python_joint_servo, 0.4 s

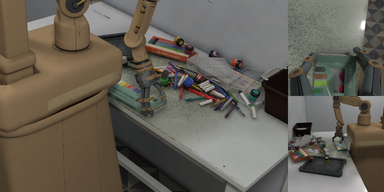R joints 26 68 126 54 -44 115, 251 -197 26, 4 -49 -87, -98 -18 5, 78, tips 0 -48 123, 10 42 124, -10 47 123. Torso joints 517. Camera -693 -988 876, 62 56 -55, 70 -71 8
arm.servo_j([0.449, 1.181, 2.202, 0.949, -0.769, 2.005])
arm.gripper.move(0.078)
arm.move_thumb(0.000, -0.048, 0.123)
arm.move_index(0.010, 0.042, 0.124)
arm.move_middle(-0.010, 0.047, 0.123)
torso.move(0.517)

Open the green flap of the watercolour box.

arm.servo_j([0.301, 1.240, 2.227, 1.132, -0.963, 2.132])
arm.move_thumb(0.000, -0.048, 0.122)
arm.move_index(0.010, 0.045, 0.124)
arm.move_middle(-0.010, 0.045, 0.123)
